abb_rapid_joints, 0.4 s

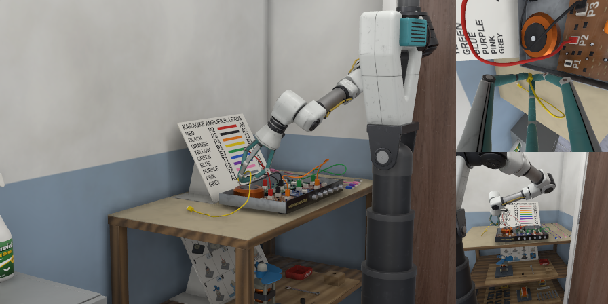R joints 69 52 -109 126 21 -66 -58, 549 -141 942, 55 7 -83, -76 46 -47, 3, tips 0 -15 198, 4 2 198, -3 2 199. Torso joints 496. Base. Camera -606 1649 1345, 55 -82 -15, -83 -56 0
MoveAbsJ [68.8,51.9,-108.7,126.1,20.7,-66.2,-58.2], vmax, fine, tool0;
g_MoveTo 2.7;
Set_thumb [0.0,-15.4,197.8];
Set_index [4.0,1.7,198.0];
Set_middle [-2.9,2.0,198.5];
Set_torso [495.5];
Set_base [0.0,0.0,0.0];

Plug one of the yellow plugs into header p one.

MoveAbsJ [71.7,52.2,-100.1,124.7,50.1,-67.8,-46.6], vmax, fine, tool0;
g_MoveTo 28.9;
Set_thumb [0.0,5.3,190.3];
Set_index [-23.7,-14.0,183.1];
Set_middle [25.6,-14.9,182.6];
